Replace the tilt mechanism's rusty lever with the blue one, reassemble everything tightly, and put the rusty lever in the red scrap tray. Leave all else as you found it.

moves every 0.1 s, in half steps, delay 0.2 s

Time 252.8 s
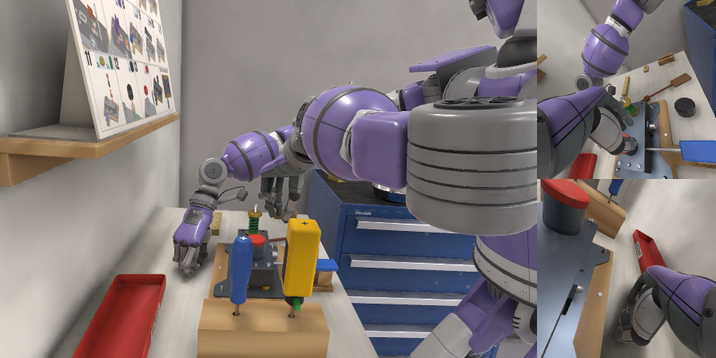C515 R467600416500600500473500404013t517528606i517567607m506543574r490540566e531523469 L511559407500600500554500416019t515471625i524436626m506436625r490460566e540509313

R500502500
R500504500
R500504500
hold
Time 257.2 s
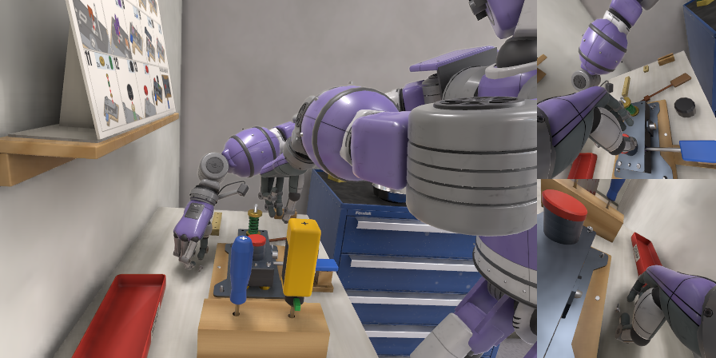C515 R467597416500600500473500404013t518528607i518567608m506543574r490540566e531521470 L511559407500600500554500416019t515471625i524436626m506436625r490460566e540509313

R508504495500478500500
R509504492500472500500
R509506492500474500500
R507510496500486500500
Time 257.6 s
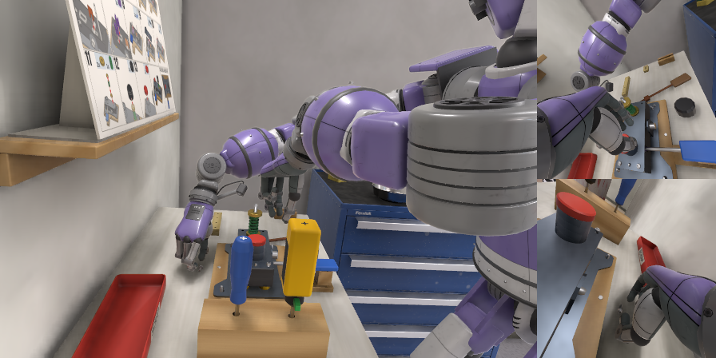C515 R468598415500600500484500401013t518528607i518567608m506543574r490540566e530522469 L511559407500600500554500416019t515471625i524436626m506436625r490460566e540509313

R502512499500494500500
R500514500
R502510499
R500506500
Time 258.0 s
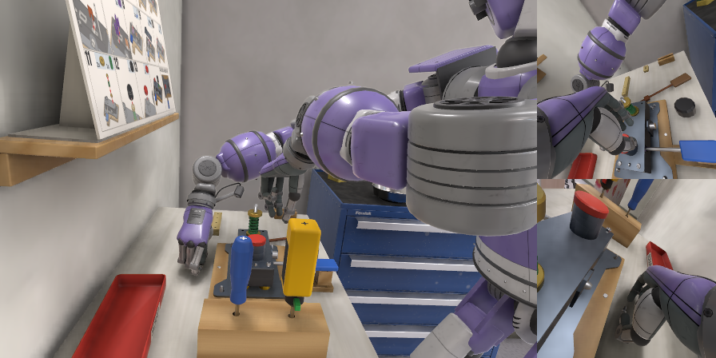C515 R469600414500600500494500400013t518528607i518567608m506543574r490540566e530524465 L511559407500600500554500416019t515471625i524436626m506436625r490460566e540509313

hold
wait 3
R500502500
hold
R500504500
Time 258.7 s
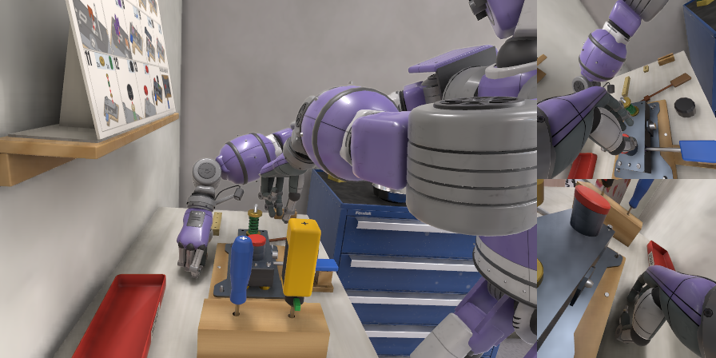C515 R469601414500600500494500400013t518528607i518567608m506543574r490540566e530525464 L511559407500600500554500416019t515471625i524436626m506436625r490460566e540509313

hold
R501504502
hold
Rt500499500
hold
Ri499500501
Rt500501500
Rt500505500i500496501
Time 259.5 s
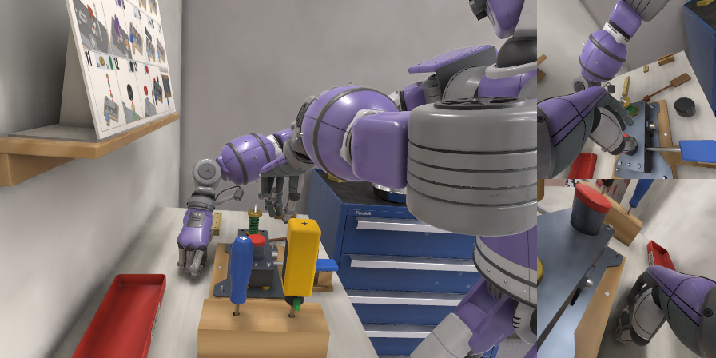C515 R469601414500600500494500400013t517527606i517566607m506543574r490540566e530525464 L511559407500600500554500416019t515471625i524436626m506436625r490460566e540509313

hold
Ri501495500
Rt500502500i501495500
hold
Rt500502500i500496500
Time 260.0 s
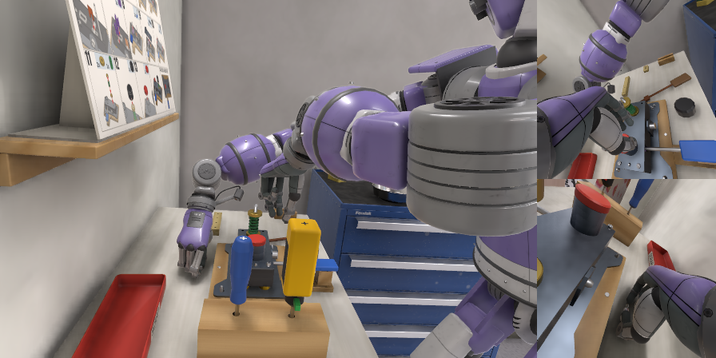C515 R469601414500600500494500400006t518532606i518562607m506543574r490540566e530525464 L511559407500600500554500416019t515471625i524436626m506436625r490460566e540509313

Rt500498500i499500500
Rt500500499i500499499m500500498r500500498
R498502501t500501499i500498500m500500497r500500497
Rm500500497
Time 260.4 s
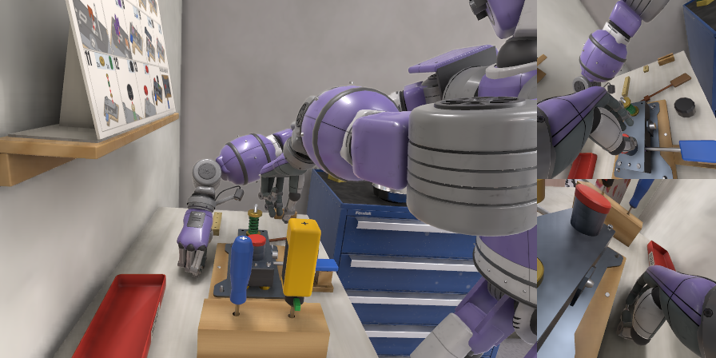C515 R469601414500600500494500400005t517532606i518560607m506543574r490540566e530525464 L511559407500600500554500416019t515471625i524436626m506436625r490460566e540509313

Rm500500497r500501498
Rr500501498
hold
R499502506502502499500
R497502514502506499500
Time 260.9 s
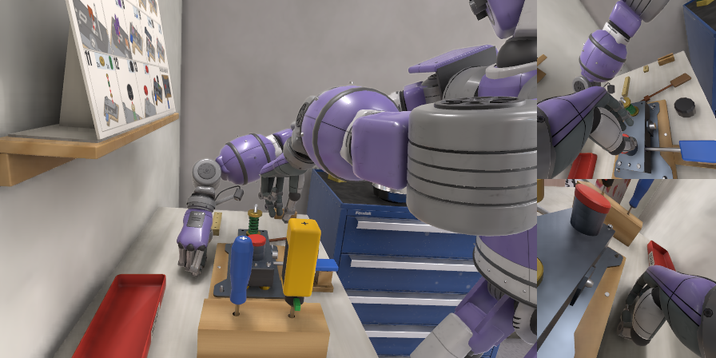C515 R469601414500600500494500400005t517532606i518559607m506544570r490541562e530525464 L511559407500600500554500416019t515471625i524436626m506436625r490460566e540509313

R494502523
R491502527
R490502528500498500500
R490502528500496500500
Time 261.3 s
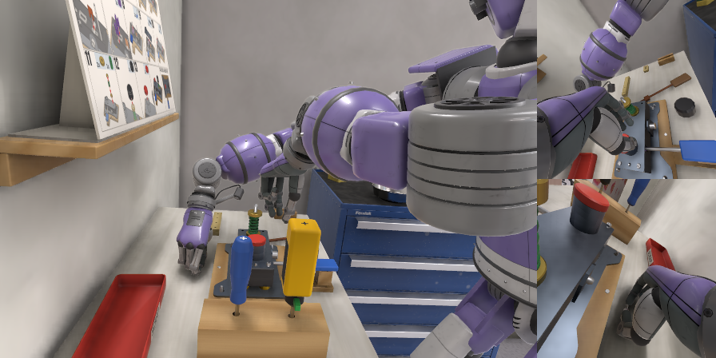C515 R468601417500600500491500400004t517532606i518560608m506544570r490541562e530525465 L511559407500600500554500416019t515471625i524436626m506436625r490460566e540509313

R491502530500498500500
R491502530500502500500
R489502531500506500500
R489502531500508500500
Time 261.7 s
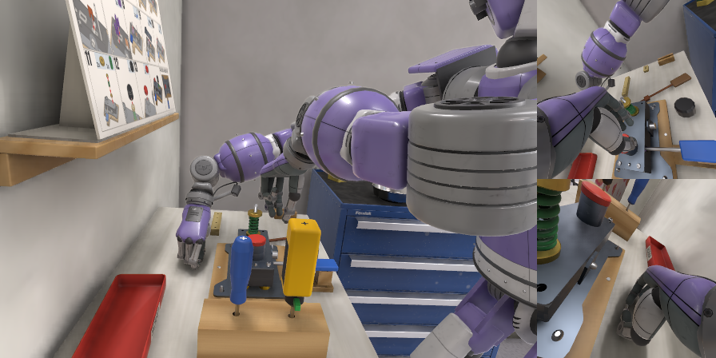C515 R466601422500600500493500400004t517532606i518560608m506544570r490541562e530525464 L511559407500600500554500416019t515471625i524436626m506436625r490460566e540509313

R490502528500510500500
R491502530500510500500
R493502522502508499500
hold
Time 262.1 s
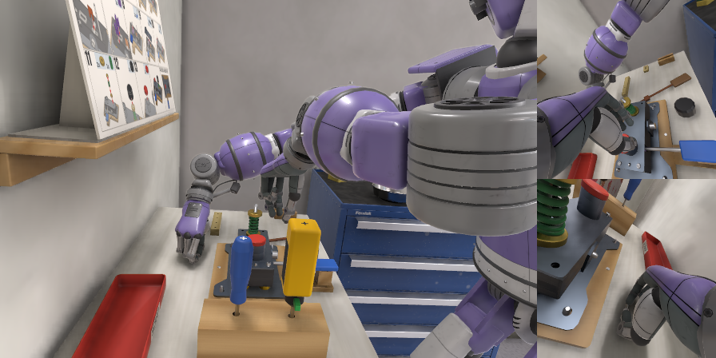C515 R464601428500600500488500401004t517532606i518560608m506544570r490541562e530525464 L511559407500600500554500416019t515471625i524436626m506436625r490460566e540509313

R498502501
R500502500501500502500
hold
hold
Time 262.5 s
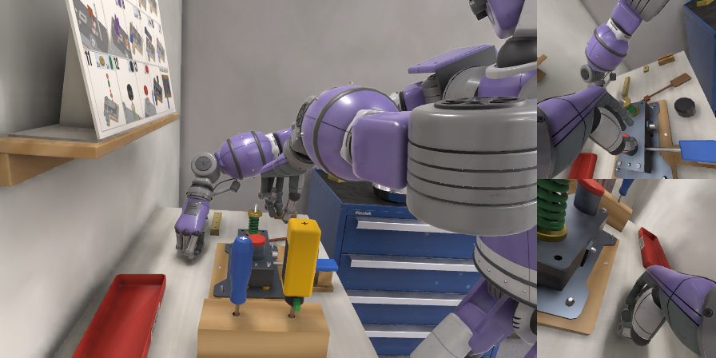C515 R463601431501600500484500401004t517532606i518560608m506544570r490541562e530525465 L511559407500600500554500416019t515471625i524436626m506436625r490460566e540509313

R495502510500504500500
R491502523498510501500
R491502527497518499500
R492502529500526500500
